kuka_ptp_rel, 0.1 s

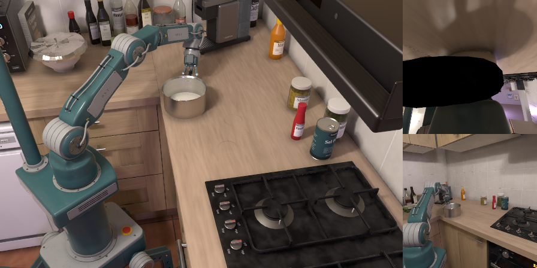R joints -7 53 53 -16 103 -29, 596 21 964, -43 -32 -84, 59 -81 0, 36. Camera -328 -980 1823, 54 54 -65, 71 -70 0

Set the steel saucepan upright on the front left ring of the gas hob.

PTP_REL {A1 0.09, A2 -0.32, A3 0.47, A4 0.21, A5 -0.48, A6 -0.02}
GRIP(0.0)
